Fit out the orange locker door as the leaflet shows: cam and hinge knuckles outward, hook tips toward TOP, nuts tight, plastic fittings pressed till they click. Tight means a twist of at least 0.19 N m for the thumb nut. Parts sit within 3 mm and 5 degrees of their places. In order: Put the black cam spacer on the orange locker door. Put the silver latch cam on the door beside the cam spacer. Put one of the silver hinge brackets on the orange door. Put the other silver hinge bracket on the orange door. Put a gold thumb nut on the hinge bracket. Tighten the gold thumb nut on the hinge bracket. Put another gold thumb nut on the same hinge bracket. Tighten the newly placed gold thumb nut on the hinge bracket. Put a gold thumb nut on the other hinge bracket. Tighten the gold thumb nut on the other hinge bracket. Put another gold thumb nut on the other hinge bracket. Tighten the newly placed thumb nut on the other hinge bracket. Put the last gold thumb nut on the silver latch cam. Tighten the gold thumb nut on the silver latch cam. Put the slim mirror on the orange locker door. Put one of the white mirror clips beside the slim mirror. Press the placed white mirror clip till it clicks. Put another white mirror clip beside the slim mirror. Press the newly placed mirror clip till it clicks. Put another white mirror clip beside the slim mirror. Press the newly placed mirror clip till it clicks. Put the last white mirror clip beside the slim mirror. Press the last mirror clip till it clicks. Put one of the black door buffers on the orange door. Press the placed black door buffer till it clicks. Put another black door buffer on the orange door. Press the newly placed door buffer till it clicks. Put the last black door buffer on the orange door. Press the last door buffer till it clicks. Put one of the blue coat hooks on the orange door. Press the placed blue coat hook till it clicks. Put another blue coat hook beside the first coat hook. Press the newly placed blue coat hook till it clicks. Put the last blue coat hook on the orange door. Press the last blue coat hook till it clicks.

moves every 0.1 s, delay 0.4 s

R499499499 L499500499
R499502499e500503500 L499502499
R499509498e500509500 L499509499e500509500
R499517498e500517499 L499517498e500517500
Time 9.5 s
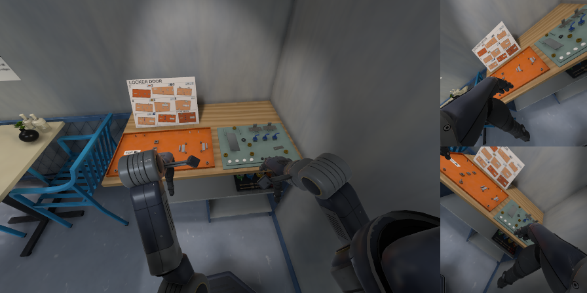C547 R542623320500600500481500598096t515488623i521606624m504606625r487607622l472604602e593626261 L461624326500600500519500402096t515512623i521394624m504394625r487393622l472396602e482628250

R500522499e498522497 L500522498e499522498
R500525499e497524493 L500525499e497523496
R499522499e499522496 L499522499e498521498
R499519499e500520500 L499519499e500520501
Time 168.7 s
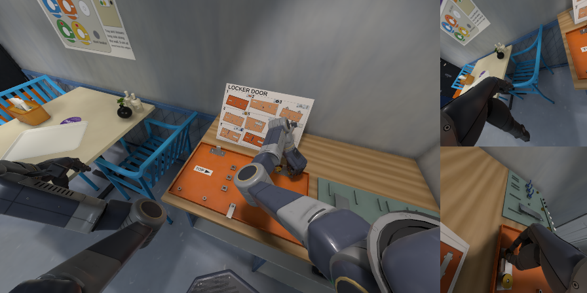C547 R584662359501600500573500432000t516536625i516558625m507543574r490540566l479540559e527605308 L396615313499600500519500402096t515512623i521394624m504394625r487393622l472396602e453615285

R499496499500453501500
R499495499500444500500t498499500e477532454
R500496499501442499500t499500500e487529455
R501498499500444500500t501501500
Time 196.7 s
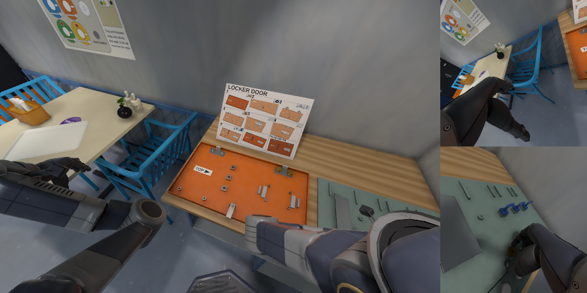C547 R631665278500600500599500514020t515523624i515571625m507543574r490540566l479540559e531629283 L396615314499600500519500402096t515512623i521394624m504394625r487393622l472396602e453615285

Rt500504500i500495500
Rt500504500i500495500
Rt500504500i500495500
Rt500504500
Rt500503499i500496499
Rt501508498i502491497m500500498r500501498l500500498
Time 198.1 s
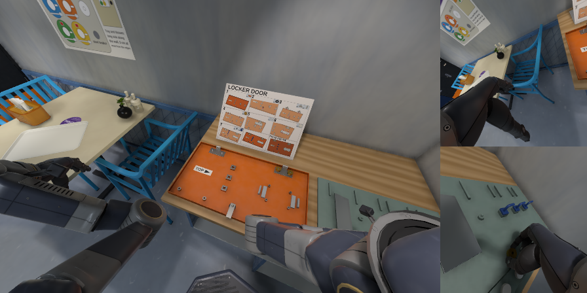C547 R631665278500600500599500514009t515529624i515562625m507543571r490540562l479540556e531628283 L396615314499600500519500402096t515512623i521394624m504394625r487393622l472396602e453615285

Rm500500497r500501498l500501498
R500497499
R500492499m500501498r499501498l500501498
R500483499
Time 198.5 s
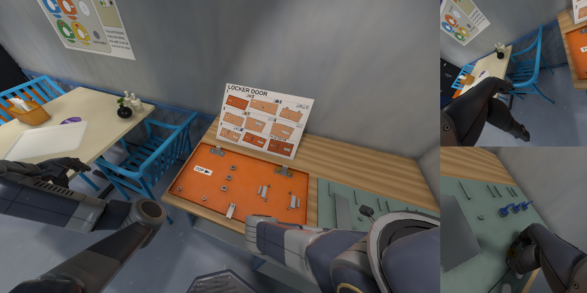C547 R631665278500600500599500514009t515529624i516562625m507544567r490540559l479540553e531628283 L396615314499600500519500402096t515512623i521394624m504394625r487393622l472396602e453615285

R500472499
R498465502500499500500m500501499r500502499
R493462508500496500500
R488469515500494500500
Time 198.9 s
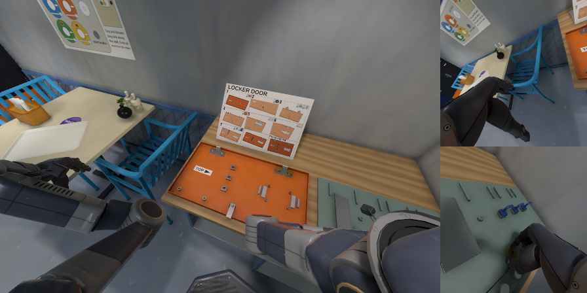C547 R630662278500600500599500514009t515529624i516562625m507544564r490541557l478541551e531629283 L396615314499600500519500402096t515512623i521394624m504394625r487393622l472396602e453615285

R484483520500492500500
R483493521500491500500
R485497517500492500500
R489498512500494501500
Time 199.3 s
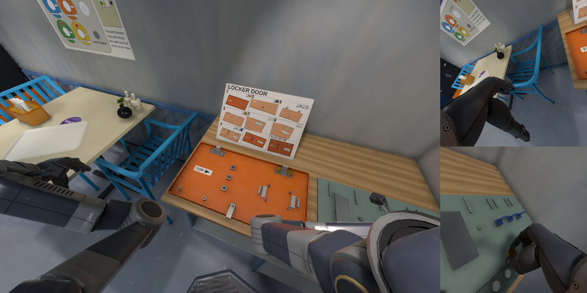C547 R628646282500600500598500519010t515529624i516562625m507545563r490543555l478541551e535629284 L396615314499600500519500402096t515512623i521394624m504394625r487393622l472396602e453615286

R494499507500496501500
R497499504
hold
R500499499501500500500
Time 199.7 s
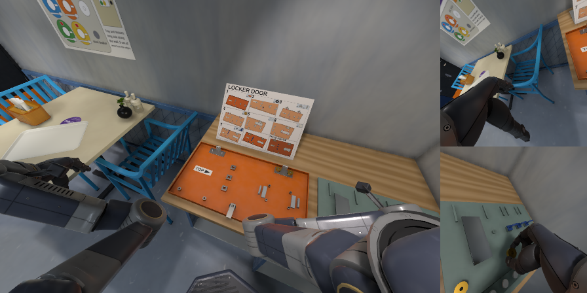C547 R622644290501600499596500529010t515529624i516562625m507545563r490543555l478541551e531629283 L396615314499600500519500402096t515512623i521394624m504394625r487393622l472396602e453615285

hold
hold
B502503500
B507510500
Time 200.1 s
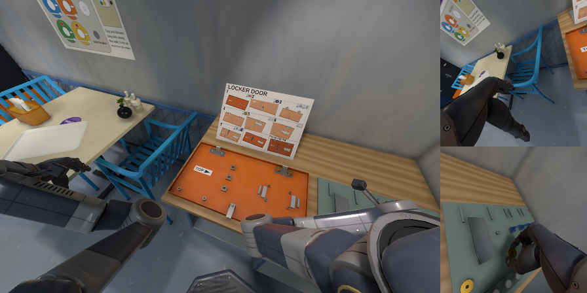C547 R620643291500600500595500532010t515529624i516562625m507545563r490543555l478541551e529628283 L396615313499600500519500402096t515512623i521394624m504394625r487393622l472396602e453615285

B514520501
B520531501
R495498501 B526540501
B531546502
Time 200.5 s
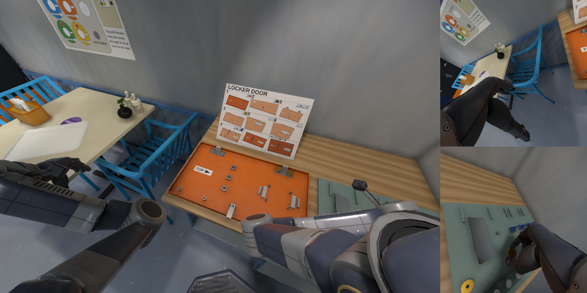C547 R620644291500600500595500532010t515529624i516562625m507545563r490543555l478541551e529628283 L396615314499600500519500402096t515512623i521394624m504394625r487393622l472396602e453615286

Rt503514496 B533549502
B534551501
B533550501
B531546502
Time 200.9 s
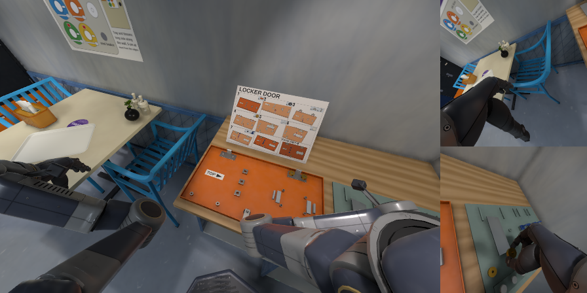C547 R620644292500600500595500532010t515529624i516562625m507545563r490543555l478541551e531628282 L395615314499600500519500402096t515512623i521394624m504394625r487393622l472396602e455615285

B528540502
R502500498500500500500 B523533501
B516524500
B509514500
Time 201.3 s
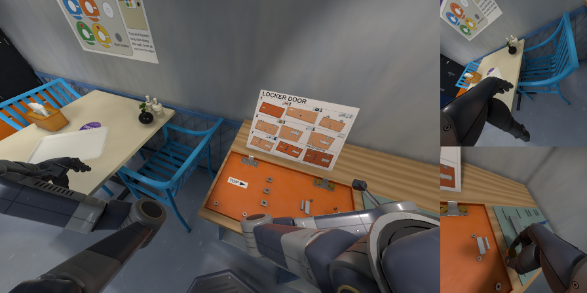C547 R621644291500600500595500532010t516529624i516563625m507545563r490543555l478541551e533628281 L396615313499600500519500402096t515512623i521394624m504394625r487393622l472396602e456615284

hold
hold
hold
hold
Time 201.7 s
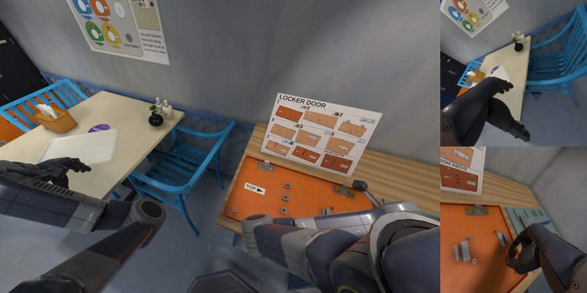C547 R621643291501600500595500532010t516529624i516563625m507545563r490543555l478541551e532628281 L397615313500600500519500402096t515512623i521394624m504394625r487393622l472396602e455614284

hold
hold
hold
hold
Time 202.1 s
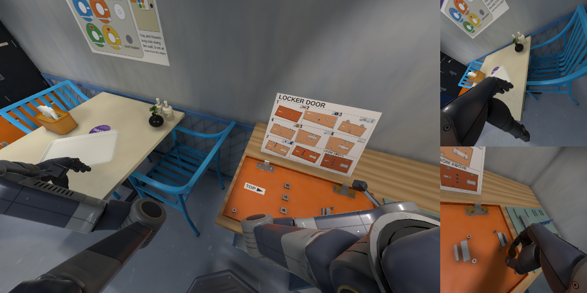C547 R620644291500600500595500532010t516529624i516563625m507545563r490543555l478541551e529628283 L396615314499600500519500402096t515512623i521394624m504394625r487393622l472396602e452615286

hold
hold
R497498503
R493495508500499500500
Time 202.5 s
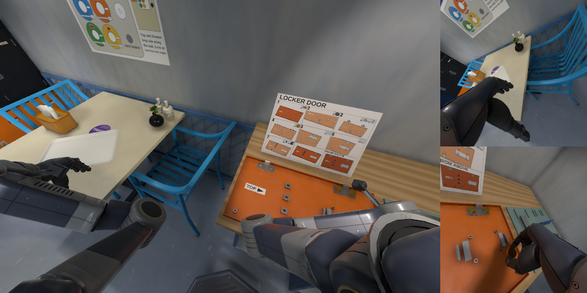C547 R621644291500600500595500532010t516529624i516563625m507545563r490543555l478541551e529628282 L396615313499600500519500402096t515512623i521394624m504394625r487393622l472396602e453615285

R487492516500497500500
R481490524500495500500
R474489534500491500500
R468489541500486500500
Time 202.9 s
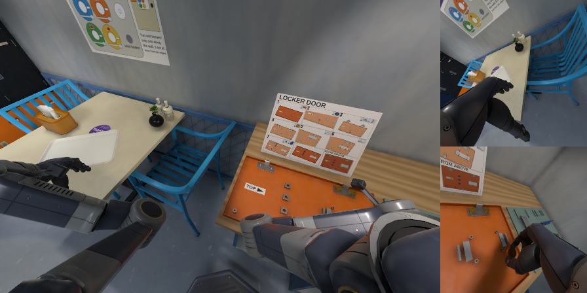C547 R620643293500600500595500532010t516529624i516563625m507545563r490543555l478541551e529628283 L396615314499600500519500402096t515512623i521394624m504394625r487393622l472396602e453615285

R464492547500479500500
R461496552500473501500
R459498554501470501500e492497497
R459499554501469500500e494496501
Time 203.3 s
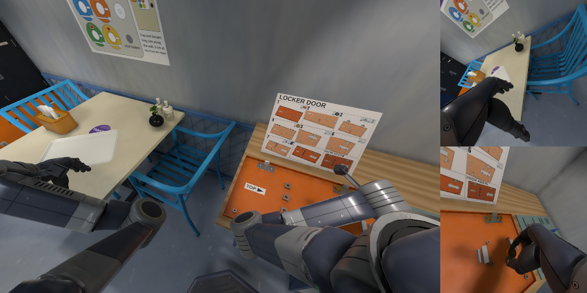C547 R610639305500600500591500542010t516529624i516563625m507545563r490543555l478541551e523626282 L396615314499600500519500402096t515512623i521394624m504394625r487393622l472396602e453615285

R459500553501469500500e498496506
R462502550500471501500e500496510
R465508546500476501500e501496508
R469516542501481500500e500498503
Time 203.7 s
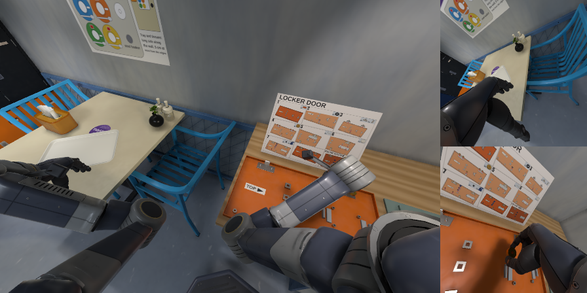C547 R590637332500600500561500579010t516529624i516563625m507545563r490543555l478541551e517624280 L396615313499600500519500402096t515512623i521394624m504394625r487393622l472396602e453615285

R473525536501487500500e499501498
R478530529501492501500e500502495
R483529523501496501500e500503495
R487526519501498500500
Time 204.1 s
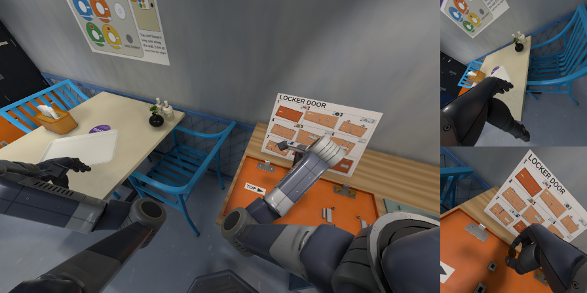C547 R574641353500600499527501596010t516529624i516563625m507545563r490543555l478541551e517622283 L396615313499600500519500402096t515512623i521394624m504394625r487393622l472396602e453615285

R492523512
R496520504
R499514500
R501508499
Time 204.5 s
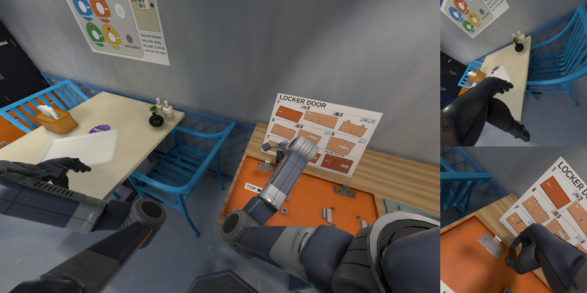C547 R566652364500600499519501598010t516529624i516563625m507545563r490543555l478541551e517623281 L396615313499600500519500402096t515512623i521394624m504394625r487393622l472396602e453614285

R501504499
hold
hold
hold
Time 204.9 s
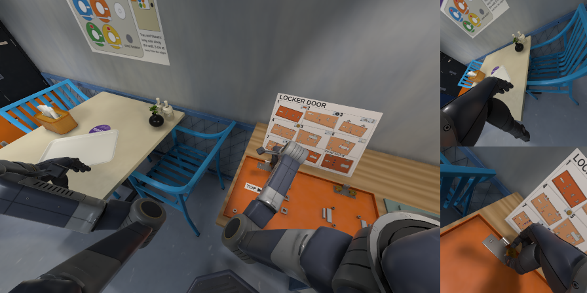C547 R564660366500600500518500598010t516529624i516563625m507545563r490543555l478541551e518625279 L396615313499600500519500402096t515512623i521394624m504394625r487393622l472396602e453615285

hold
hold
R501499499
Rt501515496
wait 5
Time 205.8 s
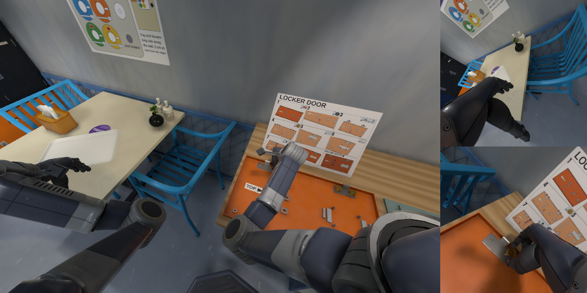C547 R564661366500600500519500598010t516529624i516563625m507545563r490543555l478541551e518625279 L396615313499600500519500402096t515512623i521394624m504394625r487393622l472396602e453615285

R500500499
R499502499
R499503499
R500504499
R500503499
R500502499
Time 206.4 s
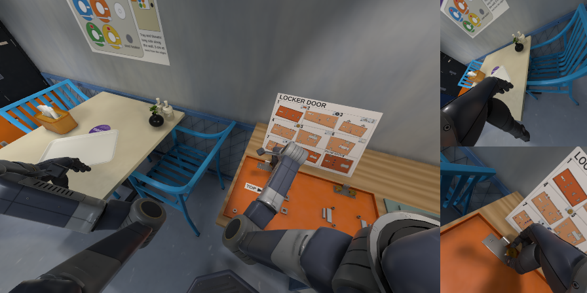C547 R564661366500600500519500598010t516530624i516563625m507545563r490543555l478541551e518625278 L396615313499600500519500402096t515512623i521394624m504394625r487393622l472396602e453615285

hold
hold
hold
R500501499
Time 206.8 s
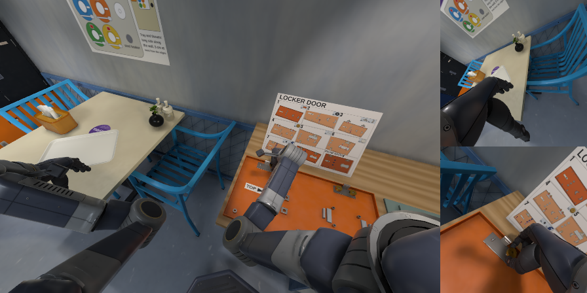C547 R564663366500600500519500598010t516530624i516563625m507545563r490543555l478541551e519626278 L396615313499600500519500402096t515512623i521394624m504394625r487393622l472396602e453615285

R500503499
R500503499
R501502499500503500500
R501501499500520500500e485491500
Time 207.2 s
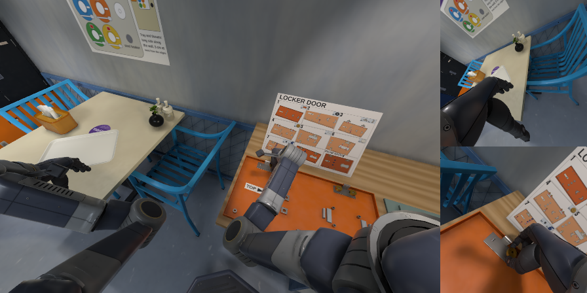C547 R564663366500600500519500598010t516530624i516563625m507545563r490543555l478541551e519626278 L396615313499600500519500402096t515512623i521394624m504394625r487393622l472396602e453615285

R501500500500538500500
R501500500500545500500
R501500499500546500500
R501500499500546500500
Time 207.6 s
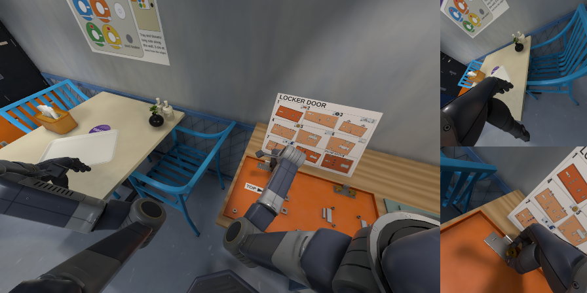C547 R564664366500600500520500598009t516530624i516563625m507545563r490543555l478541551e519626277 L396615313499600500519500402096t515512623i521394624m504394625r487393622l472396602e453615285

R501500499499547500500
R502500499499544499500
R502499499500528499500
R502499499
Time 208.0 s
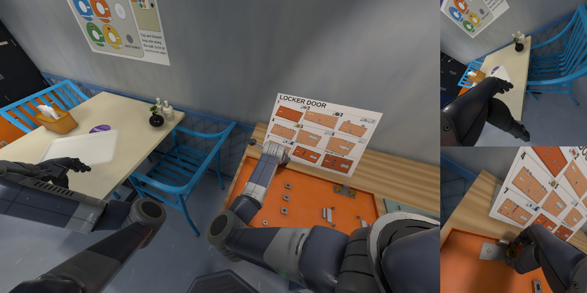C547 R564665366499600500574501567009t515530624i516563625m507545563r490543555l478541551e508617280 L396615313499600500519500402096t515512623i521394624m504394625r487393622l472396602e453615285

R502499499500502500500
hold
hold
Rt503511497i501490497
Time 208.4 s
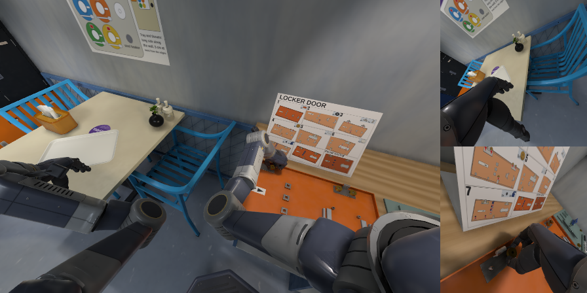C547 R564664366500600500599500515009t514530624i516563625m507545563r490543555l478541551e507610289 L396615313499600500519500402096t515512623i521394624m504394625r487393622l472396602e453615285

Rt501504499i500497499
Rt500499500i500501500
Rt500498500i500502500
Rt500498500i500504500
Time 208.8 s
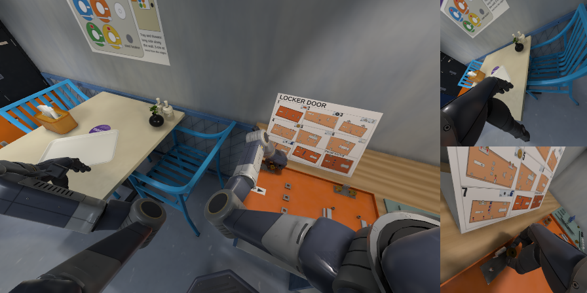C547 R565664366500600500599500513010t515530624i516563625m507545563r490543555l478541551e507610289 L396615313499600500519500402096t515512623i521394624m504394625r487393622l472396602e453615285

R500500499t500498500
hold
hold
R500499499m500499505r500499502l501498502
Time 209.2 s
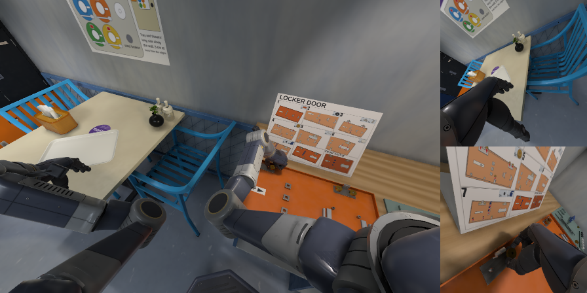C547 R565664366500600500599500513013t514527624i516564625m507545563r490543555l478541551e507610289 L396615313499600500519500402096t515512623i521394624m504394625r487393622l472396602e453615285

R500496499m500499506r500498506l501498505
R500492499i499501500m499500506r500498504l500499504
R501489498m499500506r500497504l500499503
R501488497t501500500m500500502r500499505l500500502
R501492497m500500502
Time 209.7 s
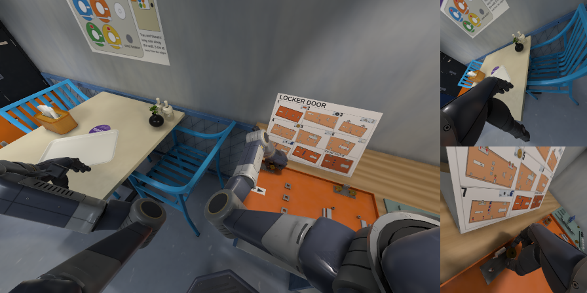C547 R565664366500600500599500513016t514525624i516567625m507545564r490543556l478541551e507610289 L396615313499600500519500402096t515512623i521394624m504394625r487393622l472396602e453615285

R500497498m500500502r500501503l501500502
Rm500499503r500500502
Rm500500502l500500502
R501500499500498500500t500505500i500496500m500500501l500500502
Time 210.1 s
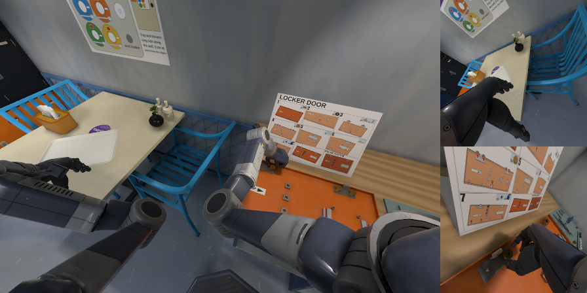C547 R565660366500600500599500513016t515525624i515569625m506544571r490540563l478539556e506609289 L396615313499600500519500402096t515512623i521394624m504394625r487393622l472396602e453615285

R501499499500488500500i501490500e497502494
R500499499500477500500t500505500i500495500
R500499499500472500500t500505500i501494500
R500499499500472500500t500504500
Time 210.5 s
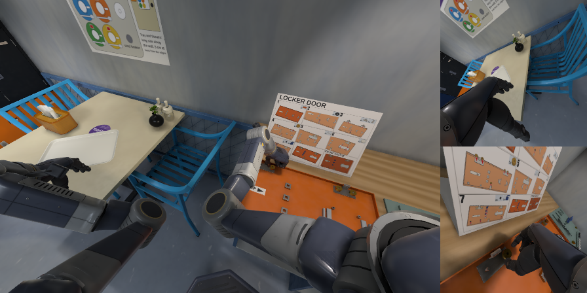C547 R565660366500600500599500513016t515525624i515568625m506544574r490540566l479539558e506609289 L396615313499600500519500402096t515512623i521394624m504394625r487393622l472396602e453615285

R500499499500472500500i500498500
R501500500500472500500t500505499i500494499r500500499e503508492
R501500500500471500500t500502500i500499500r500501500
R501500499500471500500t500505499i501495499r500500499
